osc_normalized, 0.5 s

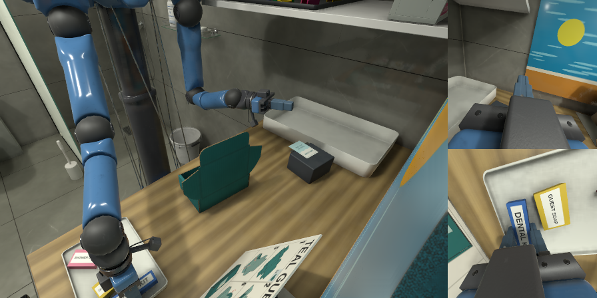R 676 -389 22, 10 -3 -99, -100 -1 -10, 33. L 597 269 292, 94 30 13, 30 -95 0, 0. Base. Camera 1010 -358 668, -61 50 -62, 63 77 0

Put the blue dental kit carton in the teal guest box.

[-0.054, 0.095, 0.200, 0.001, -0.018, 0.000, 0.35, 0.000, 0.000, 0.000, 0.000, 0.000, 0.000, 0.91, 0.000, 0.000, 0.000]
